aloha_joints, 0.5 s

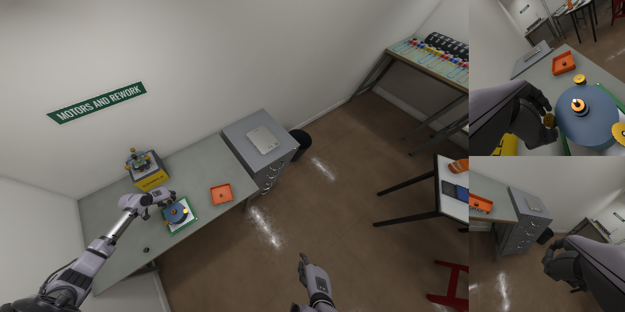R joints -44 -7 134 -2 -53 -7, 231 -251 246, 0 0 -100, 100 0 0, 0, tips 32 78 94, 26 110 121, 5 41 64, -11 37 59, -27 36 54. L joints -16 34 84 65 -42 -51, 336 436 104, -2 0 -100, -86 50 2, 31, tips 15 -24 124, 23 -70 125, 5 -70 125, -11 -40 65, -27 -38 58. Torso joints 702. Base. Camera 223 21 1018, 47 15 -87, 31 -95 0
[-0.273, 0.589, 1.468, 1.127, -0.741, -0.890, 0.33, 0.015, -0.024, 0.124, 0.023, -0.070, 0.125, 0.005, -0.070, 0.125, -0.011, -0.040, 0.065, -0.027, -0.038, 0.058, -0.765, -0.130, 2.334, -0.029, -0.926, -0.116, 0.00, 0.032, 0.078, 0.094, 0.026, 0.110, 0.121, 0.005, 0.041, 0.064, -0.011, 0.037, 0.059, -0.027, 0.036, 0.054, 0.702, 0.000, 0.000, 0.000]

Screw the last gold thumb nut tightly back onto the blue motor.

[-0.354, 0.344, 1.505, -0.004, -0.567, 0.563, 0.32, 0.014, -0.024, 0.124, 0.023, -0.070, 0.125, 0.005, -0.070, 0.125, -0.011, -0.040, 0.066, -0.027, -0.038, 0.059, -0.766, -0.130, 2.334, -0.030, -0.925, -0.116, 0.00, 0.032, 0.078, 0.094, 0.027, 0.110, 0.121, 0.005, 0.040, 0.064, -0.011, 0.038, 0.058, -0.027, 0.036, 0.054, 0.702, 0.000, 0.000, 0.000]
